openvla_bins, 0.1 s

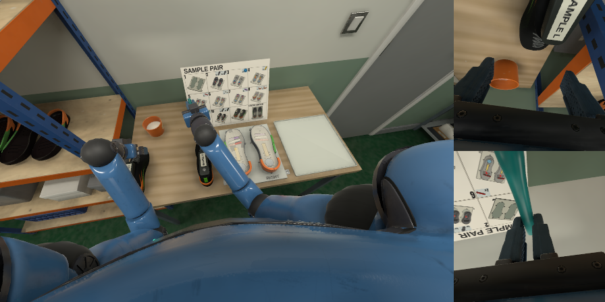R -153 -198 680, -36 -66 66, -92 35 -16, 14. L -382 6 640, -21 1 98, -97 11 -21, 94. Base. Head -10 60. Camera 702, 0 -50 -87

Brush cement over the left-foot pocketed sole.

146 131 131 121 134 132 1 128 128 128 128 128 128 255 128 128 128 128 128
